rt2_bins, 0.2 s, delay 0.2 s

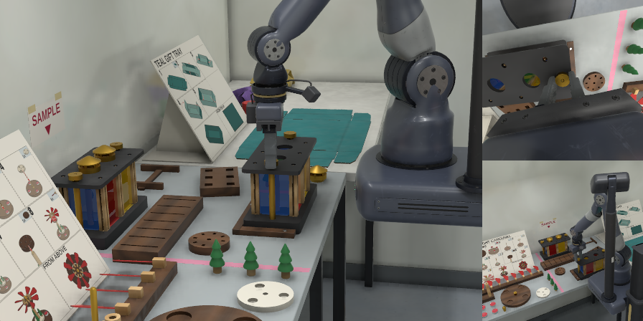R 336 141 149, 0 0 -100, -14 99 -1, 26. Base. Camera 36 1616 620, 23 -93 -30, -97 -23 -3

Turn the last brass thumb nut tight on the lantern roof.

0 128 128 128 128 127 43 255 128 128 128
